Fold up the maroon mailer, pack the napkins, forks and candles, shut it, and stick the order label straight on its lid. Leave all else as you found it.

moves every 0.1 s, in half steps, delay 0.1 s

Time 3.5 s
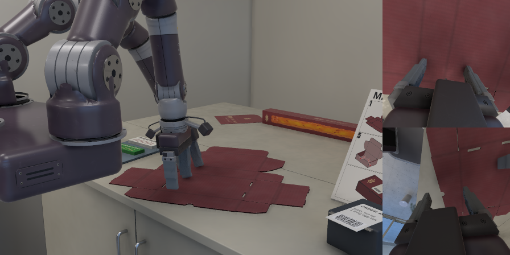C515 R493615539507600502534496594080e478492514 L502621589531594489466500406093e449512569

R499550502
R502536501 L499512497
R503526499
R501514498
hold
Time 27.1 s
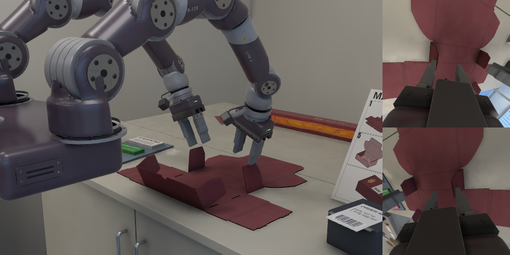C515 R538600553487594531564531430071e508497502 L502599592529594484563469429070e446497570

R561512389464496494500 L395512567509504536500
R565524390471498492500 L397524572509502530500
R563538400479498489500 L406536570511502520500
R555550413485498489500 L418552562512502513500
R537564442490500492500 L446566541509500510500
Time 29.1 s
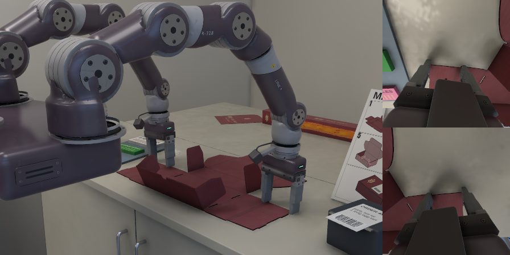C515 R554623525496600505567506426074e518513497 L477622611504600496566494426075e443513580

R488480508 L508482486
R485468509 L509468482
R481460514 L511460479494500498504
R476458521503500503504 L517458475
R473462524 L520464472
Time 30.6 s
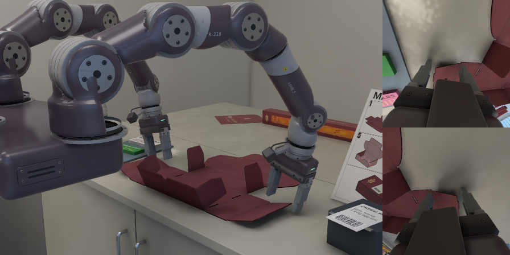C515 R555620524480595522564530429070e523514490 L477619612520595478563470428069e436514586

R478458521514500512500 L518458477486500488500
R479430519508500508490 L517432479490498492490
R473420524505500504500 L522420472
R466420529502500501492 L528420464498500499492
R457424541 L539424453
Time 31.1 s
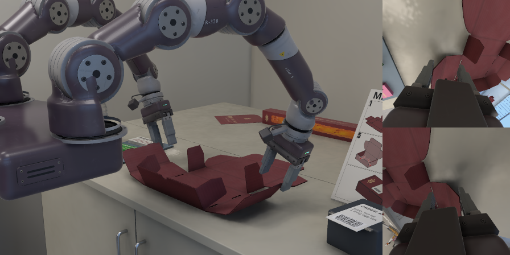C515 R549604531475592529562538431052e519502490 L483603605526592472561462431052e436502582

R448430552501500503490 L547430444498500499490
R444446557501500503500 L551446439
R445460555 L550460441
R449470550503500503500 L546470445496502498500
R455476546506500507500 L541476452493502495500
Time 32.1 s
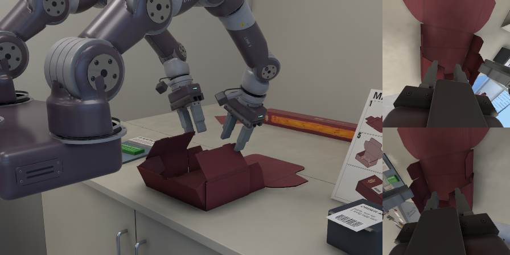C515 R526594556472591531561542432042e504494503 L505593579527591469560458432042e448495566

R482536517 L517534481
R489522506 L506522490
R496508500
hold
hold
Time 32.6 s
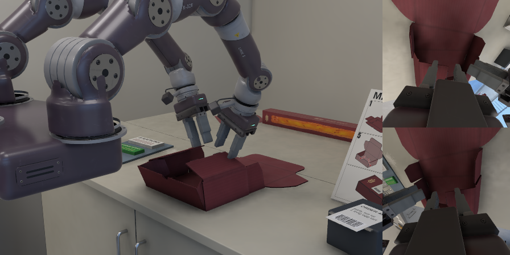C515 R523598559472591531561542432042e504497505 L508597577528591469560458432041e450498566

R508480486 L487480510
R520460473 L476460522
R537452457 L462452540
R550460443 L447458554
R560476432495500496500 L438474567503500503500
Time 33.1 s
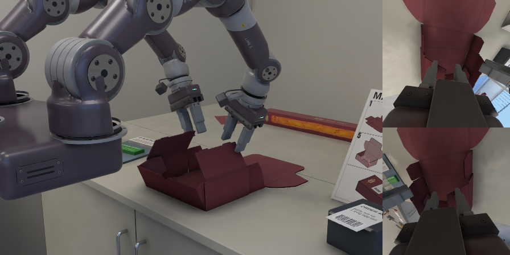C515 R530590551472591532560542432042e507491499 L501589585528591469560458432042e444492569

R564486429490500492500 L434486570510500508500
R552476441485500485500 L446478558517500516500
R535462458481494479540 L459462531522500520460
R511468479485470474540 L468472472519500517460
R493488495494444474538 L472494415513500510465
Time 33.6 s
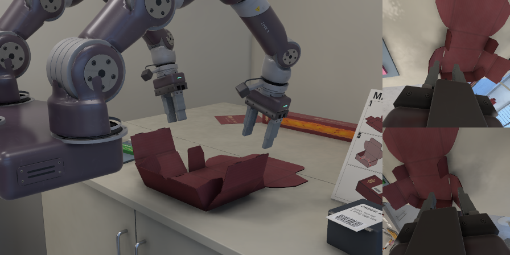C515 R541584539483597519571525434083e506486494 L489584593517597481564474428004e439484568

R488500504500430474500 L472506389510500508500
R490500504500428474500 L474508385508500508500
R489502506500428474500 L476510384508500508500
R488504508500428474500e488498508 L479512383508500506500e511472435
R491504511502428475500 L490512383
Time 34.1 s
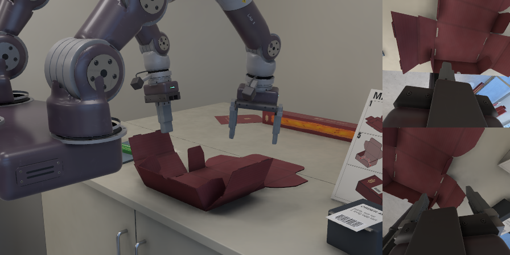C515 R539585541497599512600504493094e501483497 L483587563512599490566485426000e439474550

R493510512502430475500 L500514383504500502500
R499528523500430474500 L511518383
R505548535498432473500 L520520383501500498500
R517572548497436475500 L524520384
R525582556497446477500 L524522389501500498500
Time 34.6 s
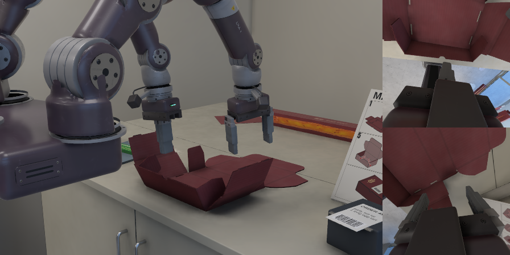C515 R540595549511599513583483554094e499490504 L486592533512599493566487426000e446475532

R517558537497468486500e515552537 L527538398502500494500e516512461
L527558409501498492500
R498500499 L525582435504498491500
R497498497 L523594460505498489500
L516564483
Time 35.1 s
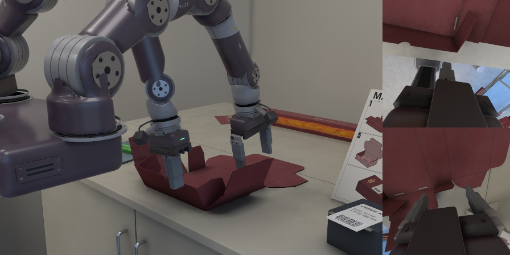C515 R542603553515598514573479565094e500497509 L492610513517598497566486426000e457489518

L506522496500500496500
hold
hold
hold
hold
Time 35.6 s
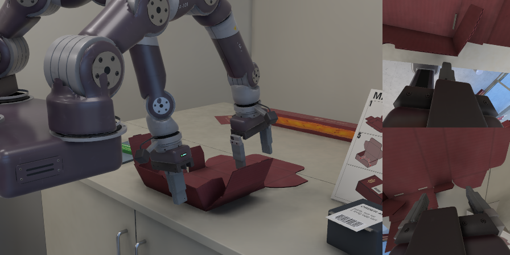C515 R542603553515598514573479565094e501497509 L493613513519598496566484426000e457492517

L501496498
hold
hold
hold
R502532501501498498500 L508516506
R504566500 L519532512
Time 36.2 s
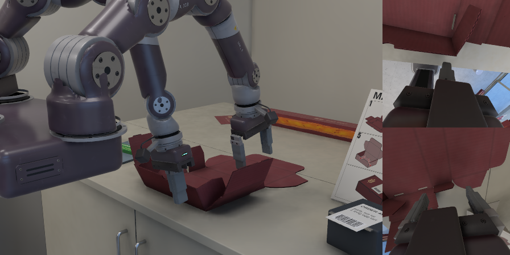C515 R542603553516598514573479565094e501499509 L494613512519598496566484426000e458493518

R500570496 L523526518
R492552492 L520508519501500498500
R486526488 L520498519
R482506486 L519496521
R487498490 L521496522
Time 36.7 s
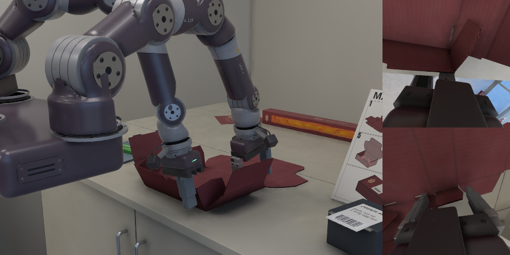C515 R541617552516598514572479566094e502506511 L500617517519598497566484426000e461497521

R490498492 L518498518
R487490488 L511500511
R481480483 L504498506
R473474476
R468474472
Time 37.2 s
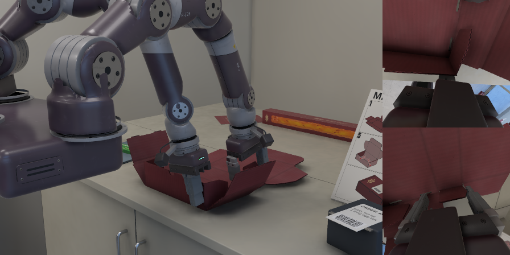C515 R539614549517597515572478565094e501500509 L503617520519598496566485426000e462498523

R465474468495498507500
R462478465492500510500
R461484464487500512500
R460488462485500515500
R460494462484500517500
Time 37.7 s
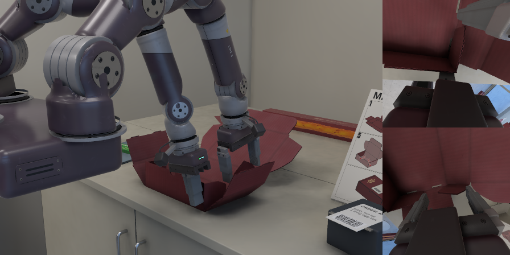C515 R531607542512599511573484566094e498492506 L503617520519598496566485426000e462498523

R461502464484500517500
R462510467485498515500
R469516470487498512500
R484520476490500509500
R497522481492500508490
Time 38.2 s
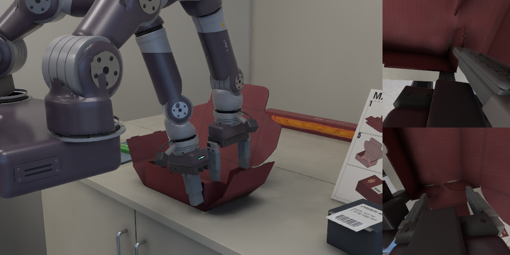C515 R523606535503600503574495568094e497489505 L503617520519598497566484426000e462498523

R500522489
R496522494493500506482 L499494502
R496518500 L472462504499500502500
R495514502 L439430512497500503500
Re501516507 L421424541494500504500e437420532
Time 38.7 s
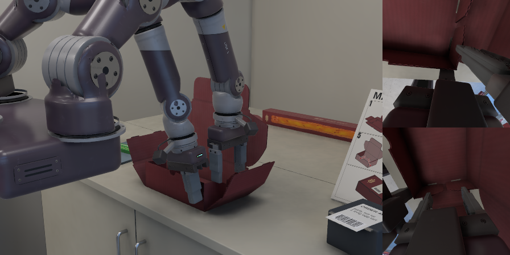C515 R523607534502600502574497568073e498490505 L499612521519598496566484426000e457491524

L415434571493500506500
L416442589491502507500
L418448594491502507500
R490514492 L423456598488502502500
R482514482 L428462600486500497500
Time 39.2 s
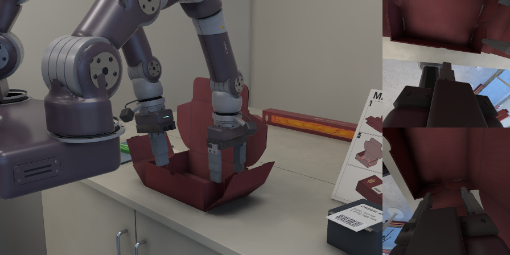C515 R523607534502600502574497568073e497490505 L478595541516598489565481427000e436477540

R472514473 L431464604485500494500
R469514470 L429466605484502491500
R467514469 L428478602483502489500
R471514471497500501500 L427490600482500486500
R483514482 L426508595479500483500
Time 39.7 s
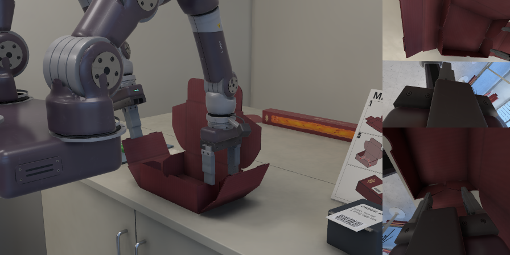C515 R517607530501600502574498567073e495487504 L460587568525593473562463430000e419477558

R495514491 L430528586477500482500
L451558556486500488500
R500514496 L475574524
L491552505
L498520499
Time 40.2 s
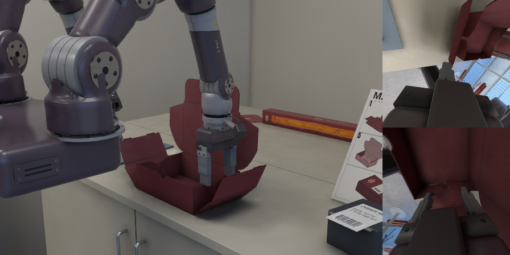C515 R516607529501600501574498567073e495487504 L447599584535585461557448436000e414491575

R498514495
hold
hold
hold
L529490482496502498500
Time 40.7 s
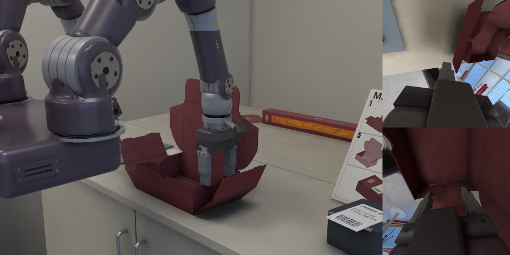C515 R516607529501600501574498567073e495487504 L447600584535586462557449436000e414491575

L556482463493506495525
L565476447489506491500
L560474438486502488540
L557490435486500488525
L555510434486500488515
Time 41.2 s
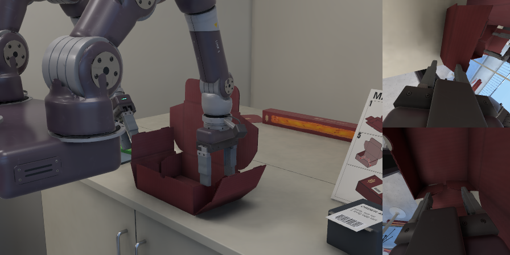C515 R516607529501600501574498567073e495487504 L462596571539579453551439439050e421490570

L548524442489500491500
L539530453494500493500
L524532469501498498500
L511530485505498504500
L503528493507500505500
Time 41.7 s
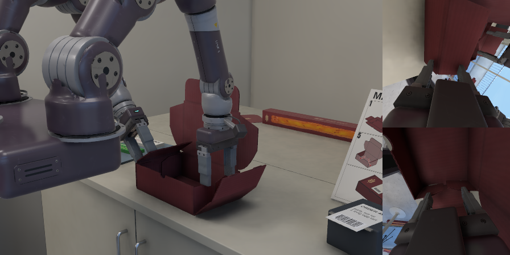C515 R516607529501600502574498567073e495487504 L470603561542576450549435442061e428497568

L502526496508502508497
L502524496515502515500
L502518494522502524500
L502516494525502528500
L502516494525502528500
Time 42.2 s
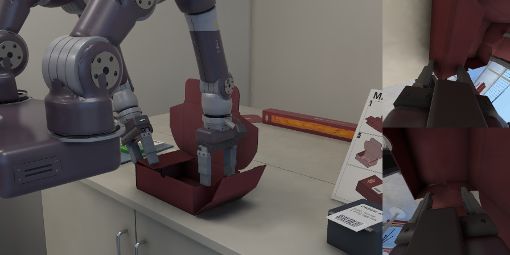C515 R516607529501600502574498567073e495487504 L471609561529588462557452433058e433496563

L502516496525502528500
L501514498525502528500
L501514498525502528497
L501516498525502528500
L501516498525502528500
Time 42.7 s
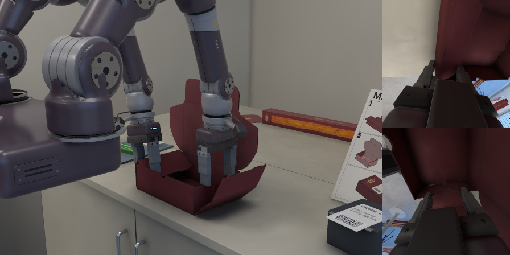C515 R516607529501600502574498567073e495487504 L471613560505598483564483425055e445493557

L501516498524502527500
L497510503510500523500
L493506506495500522493
L492504510489500521500
L494504508487500521492
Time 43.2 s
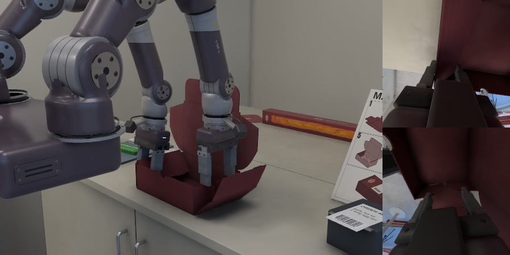C515 R516607529501600502574498567073e495487504 L470615561484598488564501423048e453497555

L492504508487498521500
L492504508487498521490
L492502508487498521491
L492502508488500519490
L491504507489500515491
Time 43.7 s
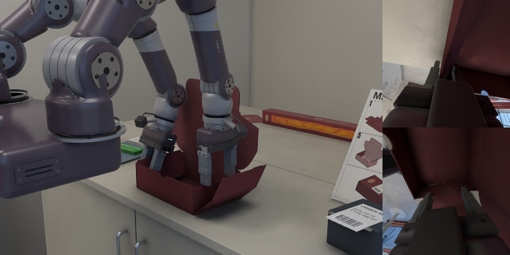C515 R517607529501600502574498567073e495487504 L469616563467591477564504424028e456505560

L493504506493500512500
L493504506494498510500
L490504504494498508493
L490504503498500506500
L489504500500500504490
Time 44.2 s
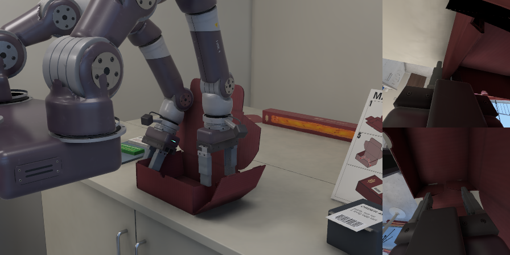C515 R517607529501600502574498567073e495487504 L468616564460587471565504424021e458509563

L492502499501500503490
L492504499501500503491
L492510499501500503491
L492518499501500503492
L490524498503500503493
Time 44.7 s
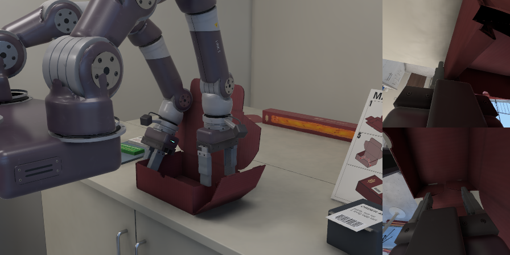C515 R517607529501600502574498568073e495487504 L468617565461587470565503424014e458509564

L491528496503500503493
L489528495500500504493
L490528494500500504506
L488528493
L488526493
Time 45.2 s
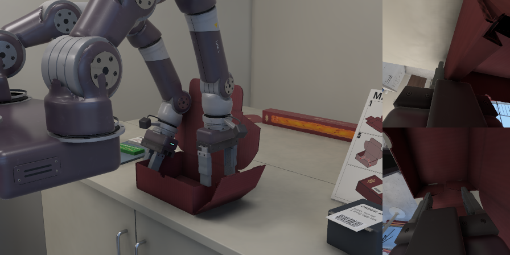C515 R517607529501600502574498568073e495487504 L468619565462588473564504423015e458510563

L487522490
hold
hold
R497496497 L489512491
R496474494498506504460 L488504493
R488454482504530510460
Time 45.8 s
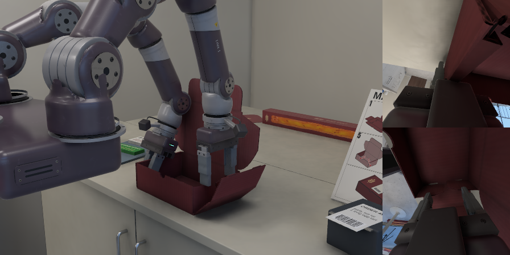C515 R516605528500600501575499566060e494486503 L468620565462589473564504423014e458510563

R480442466509558515460
R480444453511572520467 L489504491
R489452452512574522500 L487504490
R500466452508574527500 L487504490
R507480451502570533500 L486504492
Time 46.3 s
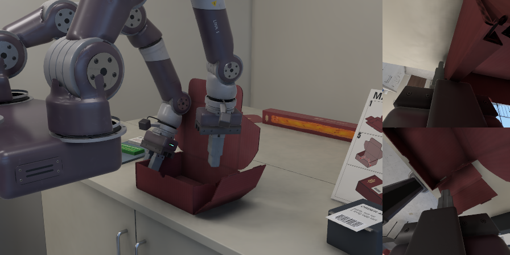C515 R513592517487598515599511512000e495474488 L467619565462588473565504424014e458510563

R517488449500568537500 L486504492
R524494447500570537500 L486506492
R527496446501570535500
R528498449501568535500
R525506454500564532500 L488504493
